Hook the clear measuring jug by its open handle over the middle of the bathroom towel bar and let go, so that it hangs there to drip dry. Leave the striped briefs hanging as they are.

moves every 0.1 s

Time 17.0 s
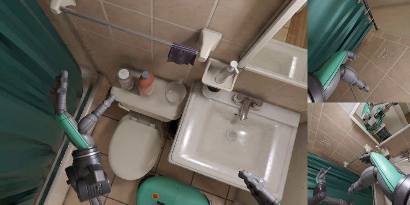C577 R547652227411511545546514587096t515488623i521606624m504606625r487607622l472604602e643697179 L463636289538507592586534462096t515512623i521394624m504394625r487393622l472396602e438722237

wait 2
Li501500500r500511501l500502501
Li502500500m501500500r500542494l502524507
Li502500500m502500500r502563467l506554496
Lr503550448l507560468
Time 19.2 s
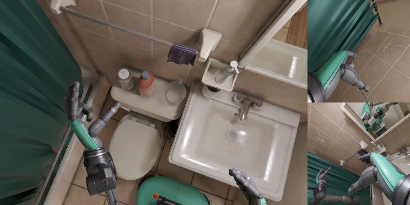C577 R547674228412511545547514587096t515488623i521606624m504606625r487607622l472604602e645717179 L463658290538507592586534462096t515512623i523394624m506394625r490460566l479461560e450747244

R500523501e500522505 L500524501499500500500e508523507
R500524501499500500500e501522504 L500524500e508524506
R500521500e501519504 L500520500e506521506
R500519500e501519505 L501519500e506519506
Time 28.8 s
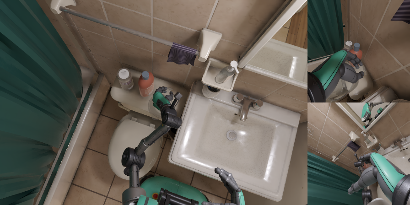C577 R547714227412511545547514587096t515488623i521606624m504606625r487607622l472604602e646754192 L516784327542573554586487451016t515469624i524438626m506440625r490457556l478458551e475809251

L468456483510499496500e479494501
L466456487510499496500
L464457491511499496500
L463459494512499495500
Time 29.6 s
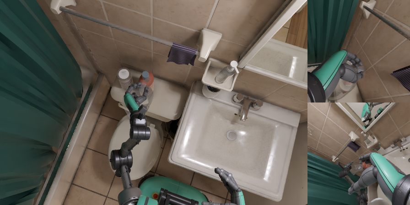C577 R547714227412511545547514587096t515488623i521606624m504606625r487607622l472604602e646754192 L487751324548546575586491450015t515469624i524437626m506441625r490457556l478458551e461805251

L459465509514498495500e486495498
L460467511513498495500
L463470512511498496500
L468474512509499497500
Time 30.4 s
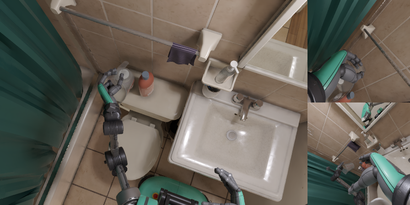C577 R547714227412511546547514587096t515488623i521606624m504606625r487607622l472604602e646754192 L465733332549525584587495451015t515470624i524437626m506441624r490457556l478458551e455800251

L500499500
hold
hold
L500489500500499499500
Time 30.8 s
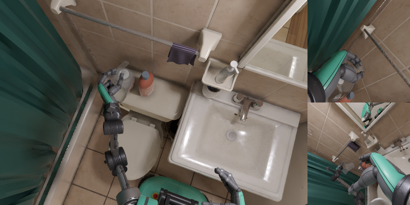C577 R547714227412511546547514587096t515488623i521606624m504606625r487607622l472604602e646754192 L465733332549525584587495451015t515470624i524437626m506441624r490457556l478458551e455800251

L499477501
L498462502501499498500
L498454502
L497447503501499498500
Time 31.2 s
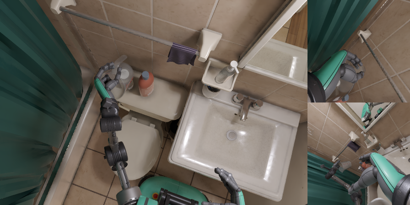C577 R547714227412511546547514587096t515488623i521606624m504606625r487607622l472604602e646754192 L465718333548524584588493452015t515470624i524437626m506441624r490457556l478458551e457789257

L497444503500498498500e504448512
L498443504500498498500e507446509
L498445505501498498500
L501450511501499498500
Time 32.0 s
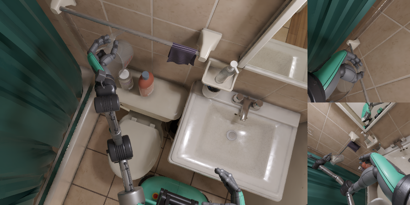C577 R547714227412511546547514587096t515488623i521606624m504606625r487607622l472604602e646754192 L466688345546522586589490455015t515470624i524437626m506442624r490457556l478458551e466755261

L504505514
L502502505
hold
hold
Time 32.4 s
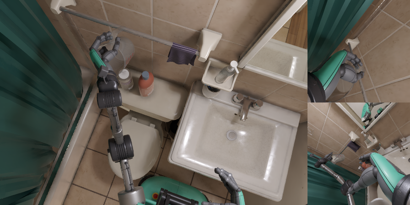C577 R547714227412511546547514587096t515488623i521606624m504606625r487607622l472604602e646754192 L467689348546521586589490455015t515470624i524437626m506442624r490457556l478458551e467755261

hold
hold
L502504505500499499500
L505509510
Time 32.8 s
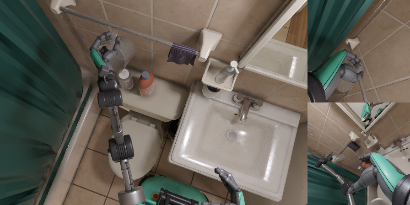C577 R547714227412511546547514587096t515488623i521606624m504606625r487607622l472604602e646754192 L468690349546521586589489456015t515470624i524437626m506442624r490457556l478458551e467756261

L507514515
L507516517499500500500
L506517518498500500500
L506517517
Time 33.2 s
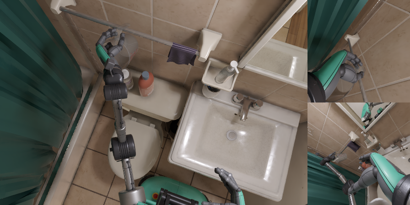C577 R547714227412511546547514587096t515488623i521606624m504606625r487607622l472604602e646754192 L470697356546522586589489456015t515470624i524437626m506442624r490457556l478458551e469758262

L505518515499500501500
L505518514
L505517513
L505517513
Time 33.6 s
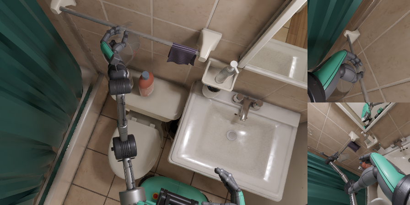C577 R547714227412511546547514587096t515488623i521606624m504606625r487607622l472604602e646754192 L473705362546523586589489456015t515470624i524437626m506442624r490457556l478458551e470762263

L504514510
L503511508
L502508505
L501506504
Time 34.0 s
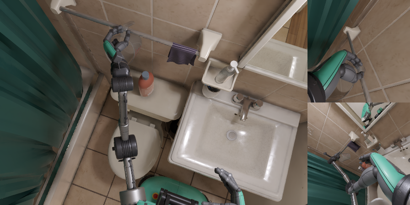C577 R547714227412511546547514587096t515488623i521606624m504606625r487607622l472604602e646754192 L474709365546523586589489456015t515470624i524437626m506442624r490457556l478458551e470765263

L501503501
hold
hold
L500499500
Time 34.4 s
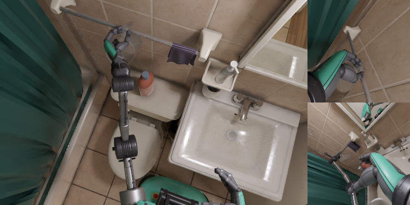C577 R547714227412511546547514587096t515488623i521606624m504606625r487607622l472604602e646754192 L474710365546523586589489456015t515470624i524437626m506442624r490457556l478458551e470766263

hold
Lt501494499i500504499m500502499
Lt500499500i500501500m500500501
Lt500501500i500499500m500499500
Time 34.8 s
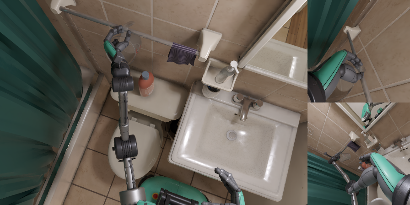C577 R547714227412511546547514587096t515488623i521606624m504606625r487607622l472604602e646754192 L474710365546523586589489456017t515471624i524437626m506442624r490457556l478458551e470766263

Lt500501500i500498500m500498500
Lt501501500i500497500m500497500
Lt501502500i500497500m500496500
L500500500t501508500i500491500m500487501r500500503l500502502
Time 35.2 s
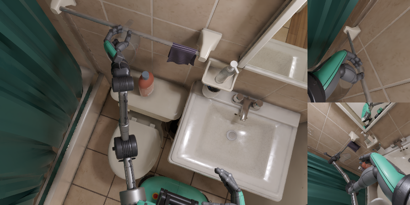C577 R547714227412511546547514587096t515488623i521606624m504606625r487607622l472604602e646754192 L474710365546523586589489456023t515473624i524434626m506438624r490457556l478458551e470766263

Lt500513500i500488500m500480501r500501504l501503503
Lt500509500m500479501r500502507l501502505
Lm500482501
Lt500501500m500487501r500500503
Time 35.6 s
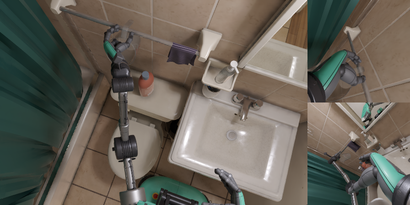C577 R547714227412511546547514587096t515488623i521606624m504606625r487607622l472604602e646754192 L474709365545523586589489456048t515484624i524422626m506419624r490459563l479461556e470766263

Lr500500502l500500502
L499499500m501494501r500500502
L498493496m501496502l500500502e496495499
L495487488m501499502r500500502l500500502
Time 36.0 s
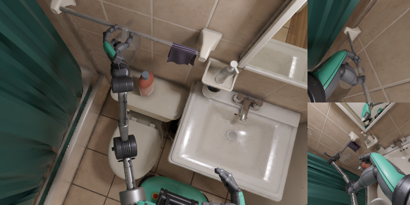C577 R547714227412511546547514587096t515488623i521606624m504606625r487607622l472604602e646754192 L473708364545523586589489456052t515484624i524422626m507413625r490459565l479461558e470765263

L493482479m500505501r500501501
L490486469m500508500
L487492460m500507499
L484500455
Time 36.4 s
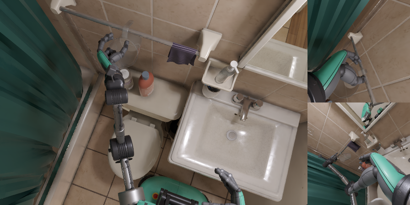C577 R547714227412511545547514587096t515488623i521606624m504606625r487607622l472604602e646754192 L469703350545523586589489456048t515484624i524422626m507421625r490460566l478461559e466766262

L483504453
L484505456e480516494
L487504461e482512494
L490503469
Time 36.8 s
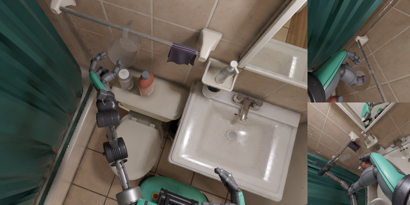C577 R547714227412511545547514587096t515488623i521606624m504606625r487607622l472604602e646754192 L463705334545523586589489456047t515484624i524422626m507422625r490460566l478461559e458773260

L493502478
L495501487
hold
hold
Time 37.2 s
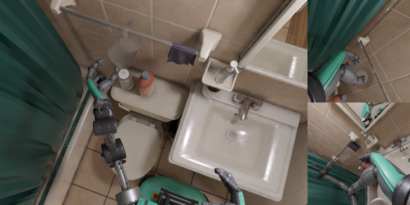C577 R547714227412511546547514587096t515488623i521606624m504606625r487607622l472604602e646754192 L461706329546523586589489456047t515484624i524422626m507422625r490460566l478461559e456775259

L500500500
hold
hold
hold
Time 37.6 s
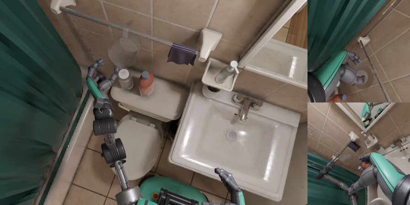C577 R547714227412511546547514587096t515488623i521606624m504606625r487607622l472604602e646754192 L461706329546523586589489456047t515484624i524422626m507422625r490460566l478461559e456775259

hold
hold
hold
hold
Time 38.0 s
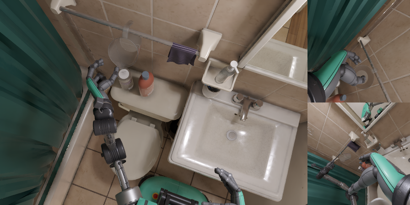C577 R547714227412511546547514587096t515488623i521606624m504606625r487607622l472604602e646754192 L461706329546523586589489456047t515484624i524422626m507422625r490460566l478461559e456775259

done
